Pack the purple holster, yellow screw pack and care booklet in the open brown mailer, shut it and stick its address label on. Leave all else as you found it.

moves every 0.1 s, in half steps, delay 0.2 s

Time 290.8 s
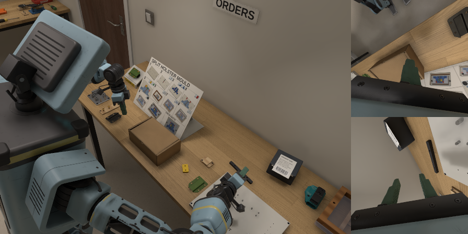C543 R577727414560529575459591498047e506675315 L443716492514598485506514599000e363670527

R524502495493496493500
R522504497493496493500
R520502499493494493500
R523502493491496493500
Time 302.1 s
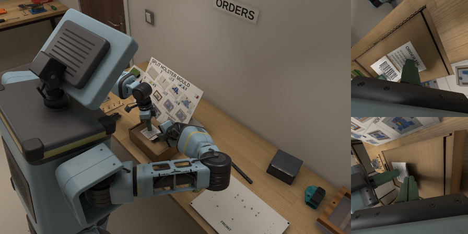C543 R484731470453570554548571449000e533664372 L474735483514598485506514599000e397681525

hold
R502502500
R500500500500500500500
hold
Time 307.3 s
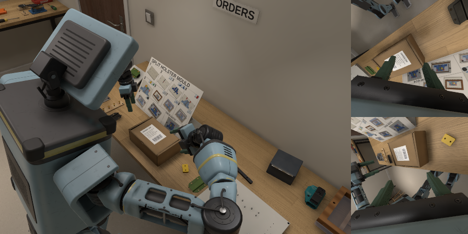C543 R505699432453571553547571448080e529654326 L451705494515598485507514599072e374667533

hold
hold
hold
hold
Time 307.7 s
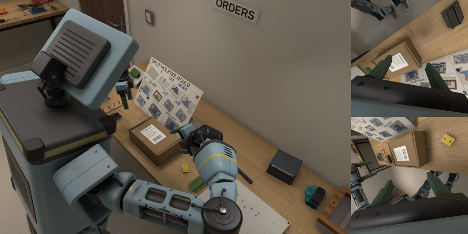C543 R505699432453571553547571447080e529654326 L448703496514598485507515599080e371667533

hold
hold
hold
hold
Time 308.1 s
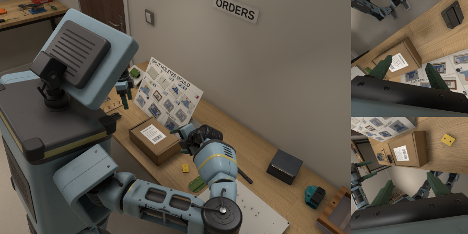C543 R505699432453571553547571447080e529654326 L448703496514598485507515599080e371667533

hold
hold
hold
hold
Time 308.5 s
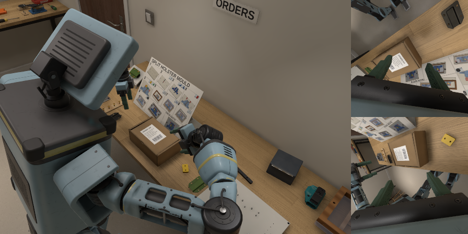C543 R505699432453571553547571447080e529654326 L448703496514598485507515599080e371667533

done
